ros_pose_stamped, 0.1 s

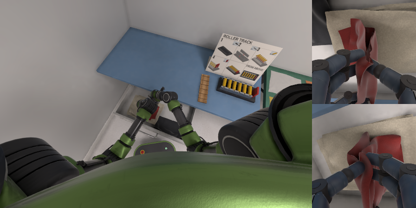R 495 -48 827, 21 20 -96, -62 -73 -29, 0, tips 0 -7 142, 12 9 145, -12 8 144. L 416 13 827, 9 -14 -99, 64 76 -5, 0, tips 0 6 141, 12 -7 144, -12 -8 144. Base. Head -9 66. Camera 91 -9 1654, 40 -6 -91, -15 -99 0
right_pose: {position: {x: 0.4950, y: -0.0476, z: 0.8266}, orientation: {x: -0.928, y: 0.343, z: -0.067, w: 0.131}}
right_gripper: {position: 0.0000}
right_thumb: {thumb_x: 0.0000, thumb_y: -0.0071, thumb_z: 0.1416}
right_index: {index_x: 0.0115, index_y: 0.0092, index_z: 0.1446}
right_middle: {middle_x: -0.0115, middle_y: 0.0081, middle_z: 0.1443}
left_pose: {position: {x: 0.4162, y: 0.0129, z: 0.8266}, orientation: {x: 0.340, y: 0.937, z: -0.052, w: 0.067}}
left_gripper: {position: 0.0000}
left_thumb: {thumb_x: 0.0000, thumb_y: 0.0059, thumb_z: 0.1409}
left_index: {index_x: 0.0115, index_y: -0.0074, index_z: 0.1437}
left_middle: {middle_x: -0.0115, middle_y: -0.0082, middle_z: 0.1441}
base: {forward: 0.0000, left: 0.0000, turn_left: 0.000}
head: {pan: -0.149, tilt: 1.149}

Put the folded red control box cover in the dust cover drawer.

right_pose: {position: {x: 0.5028, y: -0.0339, z: 0.8148}, orientation: {x: -0.931, y: 0.339, z: -0.060, w: 0.117}}
right_gripper: {position: 0.0005}
right_thumb: {thumb_x: 0.0000, thumb_y: 0.0139, thumb_z: 0.1293}
right_index: {index_x: 0.0115, index_y: -0.0098, index_z: 0.1354}
right_middle: {middle_x: -0.0115, middle_y: -0.0093, middle_z: 0.1360}
left_pose: {position: {x: 0.4229, y: 0.0257, z: 0.8150}, orientation: {x: 0.334, y: 0.938, z: -0.066, w: 0.061}}
left_thumb: {thumb_x: 0.0000, thumb_y: -0.0135, thumb_z: 0.1295}
left_index: {index_x: 0.0115, index_y: 0.0090, index_z: 0.1357}
left_middle: {middle_x: -0.0115, middle_y: 0.0096, middle_z: 0.1351}
base: {forward: 0.0000, left: -0.0001, turn_left: 0.000}
